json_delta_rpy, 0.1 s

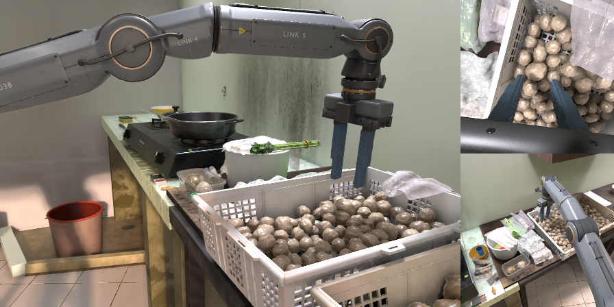R 722 -473 125, 3 6 -100, -17 -98 -7, 46. Camera 24 -808 357, 70 68 -24, 70 -72 0

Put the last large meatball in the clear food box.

{"arm": {"position": {"x": 0.4, "y": 1.0, "z": -9.9}, "rotation": {"roll": 0.6, "pitch": 0.3, "yaw": 0.0}}}
